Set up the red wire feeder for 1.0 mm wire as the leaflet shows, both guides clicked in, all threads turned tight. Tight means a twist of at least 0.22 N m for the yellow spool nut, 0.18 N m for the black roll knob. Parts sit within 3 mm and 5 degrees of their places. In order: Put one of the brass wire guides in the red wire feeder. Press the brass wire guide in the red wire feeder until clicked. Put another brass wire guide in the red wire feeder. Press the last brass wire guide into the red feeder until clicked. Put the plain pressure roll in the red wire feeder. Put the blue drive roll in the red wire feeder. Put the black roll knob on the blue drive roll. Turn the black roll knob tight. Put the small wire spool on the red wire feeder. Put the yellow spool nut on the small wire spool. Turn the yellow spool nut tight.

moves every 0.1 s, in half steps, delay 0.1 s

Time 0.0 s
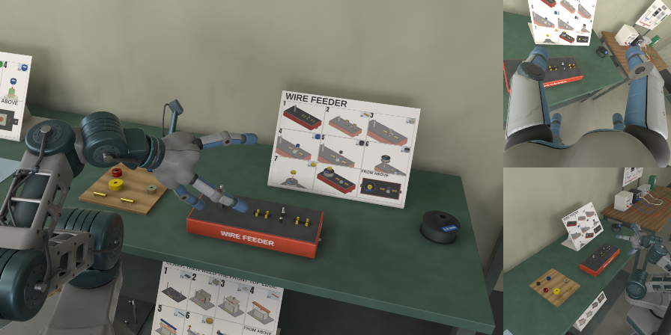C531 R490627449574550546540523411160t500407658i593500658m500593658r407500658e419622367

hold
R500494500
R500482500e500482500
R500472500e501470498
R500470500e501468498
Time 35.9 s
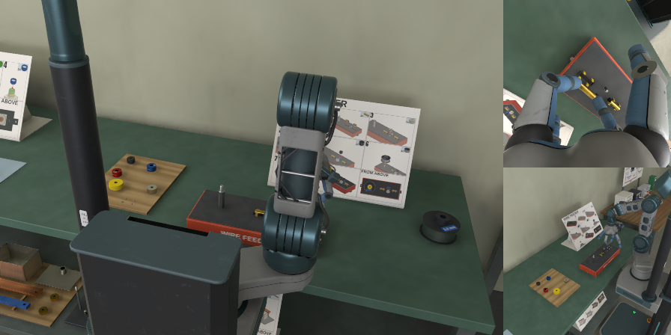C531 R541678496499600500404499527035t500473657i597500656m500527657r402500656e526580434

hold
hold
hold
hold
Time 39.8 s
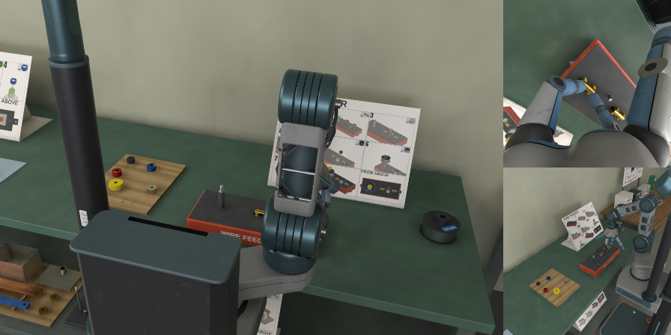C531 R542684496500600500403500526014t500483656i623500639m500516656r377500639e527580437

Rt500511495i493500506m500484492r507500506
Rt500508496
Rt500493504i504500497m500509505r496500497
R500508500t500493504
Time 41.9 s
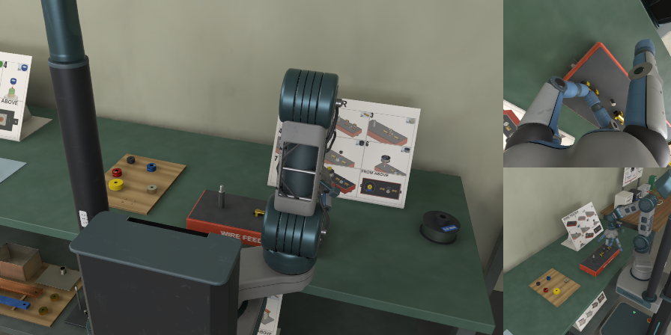C531 R543686496501600500404501526000t500490652i605500653m500505652r395500653e527580438

R485434505499504502500t500480504i514500490m500525505r483500487
R475414510500508500500t500482504i512500491m500523505r484500488
R456412519500510500500t500489502r492500493
R438418527499512502500i506500495r495500496
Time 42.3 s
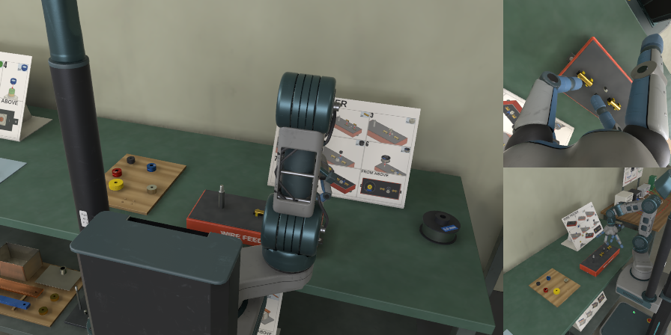C531 R538673497501600501404500529039t500470657i617500644m500528657r379500641e524580431

R420434535499514502500i505500495
R407452541497514501500i505500496
R399472544497512501500
R395488545499512502500
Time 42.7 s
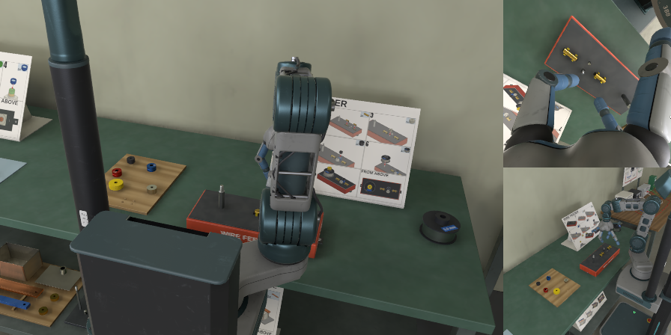C531 R521660505500600500408500539046t500467658i623500639m500532658r376500638e522580435

R395500543500512500500
R395508543500512500500
R396516546501512503500
R399522544501512503500e471498570
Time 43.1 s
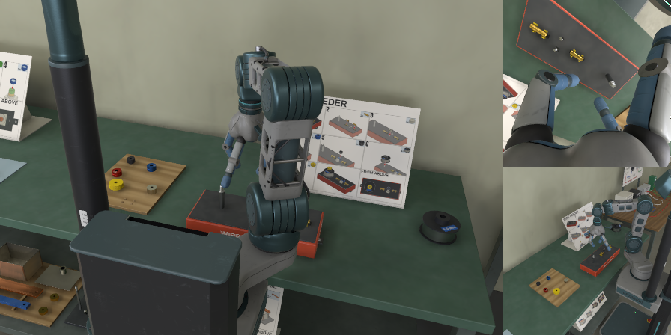C531 R499660514501600500412501547046t500467658i624500638m500532658r376500638e517580448

R400528543501512503500
R400532541500512500500
R400536543502512501500
R402538543501512503500
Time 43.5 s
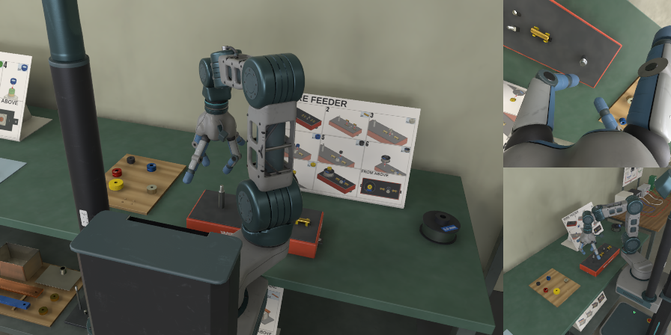C531 R478666523501600499417501555046t500467658i624500638m500532658r376500638e507581464

R404540542501512503500
R406544543502512501500
R404546542502512501500
R408546539502512501500
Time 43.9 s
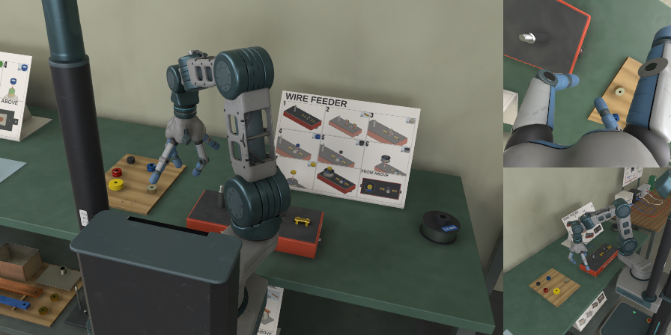C531 R457675532501600499422501563046t500467658i624500638m500532658r376500638e493584479

R410548538502512501500
R417548536502512501500
R433542530501510503500
R453530522501506503500
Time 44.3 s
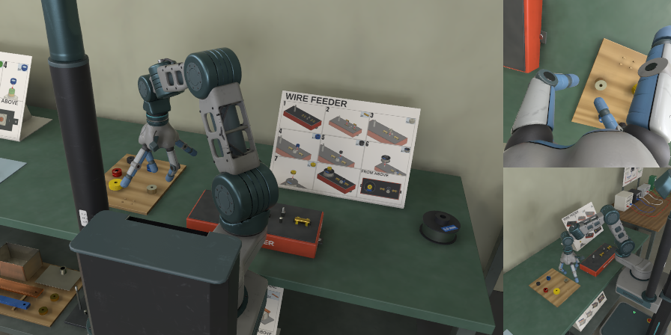C531 R438685540501600499428501569046t500467658i624500638m500532658r376500638e478590490

R476516512
R492506505
R499500502502500501500
hold
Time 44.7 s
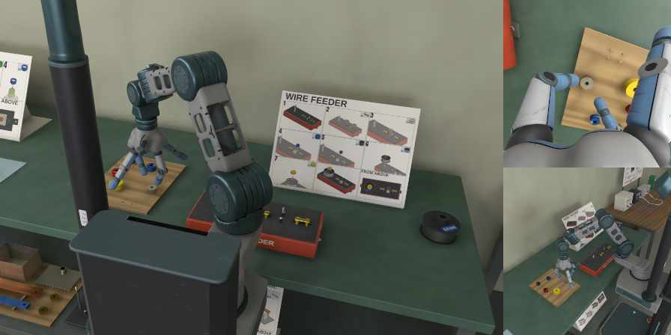C531 R434688542500600499429500571046t500467658i624500638m500532658r376500638e475592492

hold
R502516501
R501534503
R499542502
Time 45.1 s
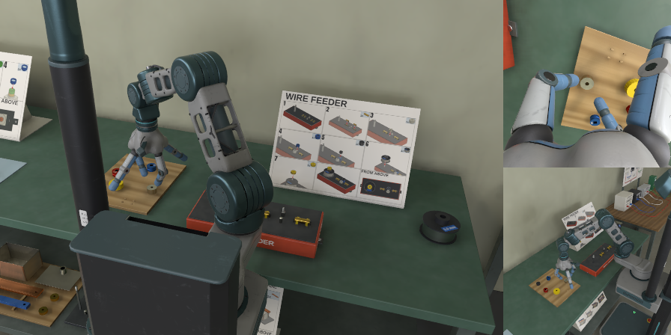C531 R434692542500600500429500571046t500467658i624500638m500532658r376500638e474593493

R499538502
R500530500
R500522500
hold
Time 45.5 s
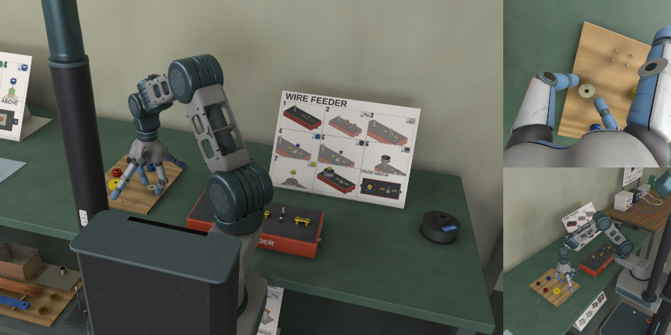C531 R434698542500600500429500571046t500467658i624500638m500532658r376500638e473594495

hold
hold
Rt500513500m500488500
hold
Rt500505499m500496499
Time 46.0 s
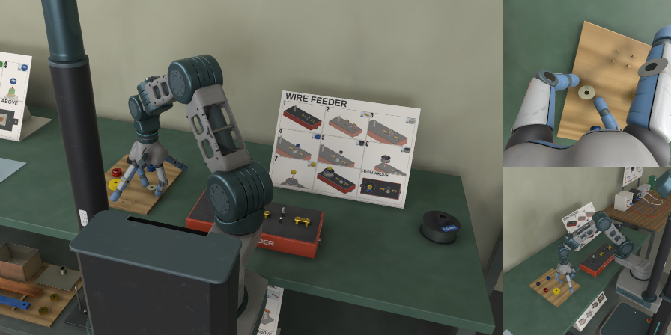C531 R434699542500600500429500571036t500473658i624500638m500528658r376500638e472595495

Rt500503498i499500501m500493497r501500501
Rt500508496i496500504m500487494r504500504
Rt500511496i493500506m500484494r507500506
Ri493500506r507500506
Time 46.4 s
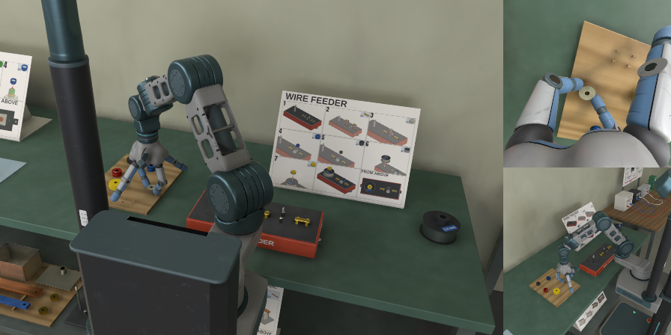C531 R434699542500600500429500571024t500478657i622500640m500521656r378500640e472595495

Ri493500506r507500506
Ri493500505r507500505
Ri493500505r507500505
Ri493500505r507500505
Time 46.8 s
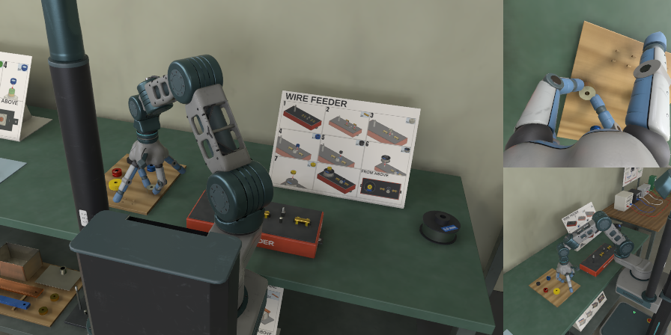C531 R434698542500600500429500571023t500479657i614500647m500521657r386500647e472595495

Ri493500505r507500505
hold
R500488500i497500501r502500501
R500466500i502500499r498500499
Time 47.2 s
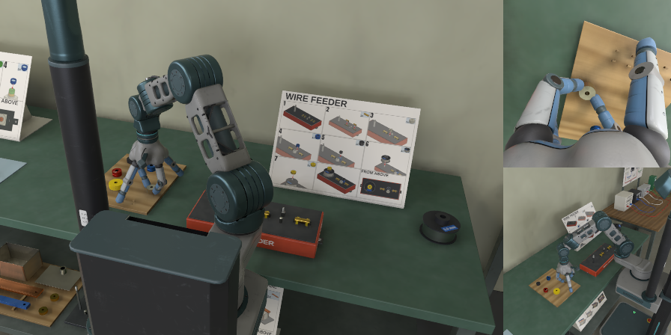C531 R434698542500600500429500571023t500479657i607500652m500521657r393500652e473595495

R516446493500502500500
R540434479500504500500
R564434469500506500500
R577436463500508500500
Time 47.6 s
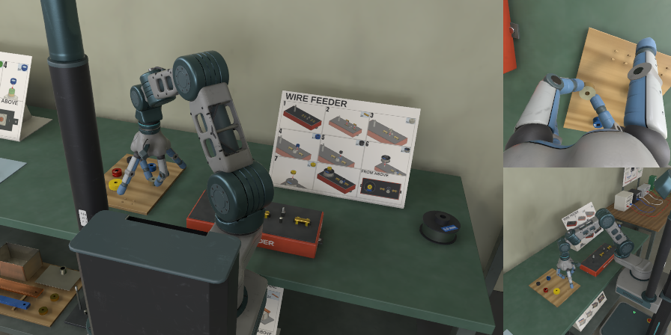C531 R439687540500600500431500572023t500479657i608500651m500521657r392500651e481588487

R582442459498508499500
R588446457498506499500
R588450457498506499500
R590454456498508499500
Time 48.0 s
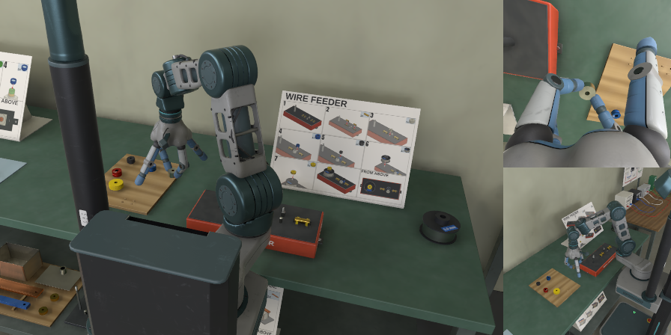C531 R454676532500600501434499575023t500479657i609500651m500521657r391500651e493583477

R591458454498508499500
R593462455498506499500
R593466455498506499500e565496433
R594470453498506499500
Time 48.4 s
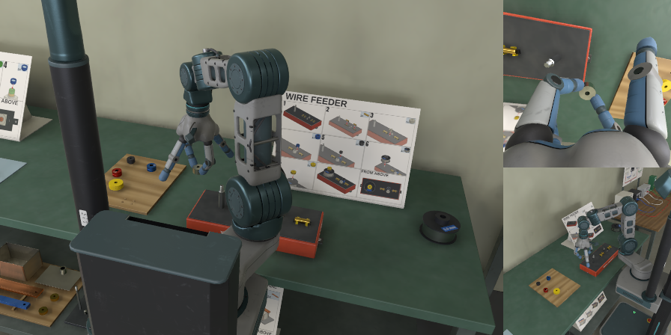C531 R473667523499600501438499579023t500479657i609500651m500521657r391500651e507580462

R596474452498508499500
R596480452498508499500
R596488452498508499500
R598496452498506499500
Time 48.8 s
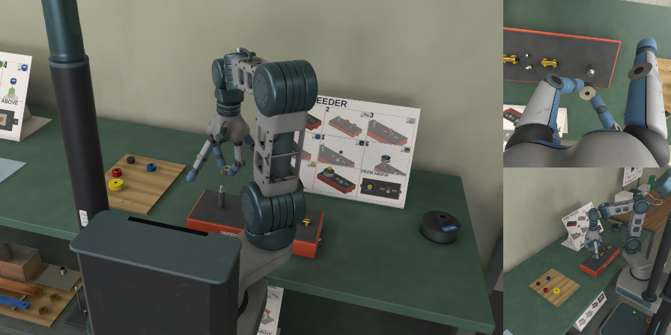C531 R495662512499600500443499582023t500479657i609500651m500521657r391500651e520580443

R598506452499506497500
R594520453499508497500
R588536457500508500500
R577554463500506500500
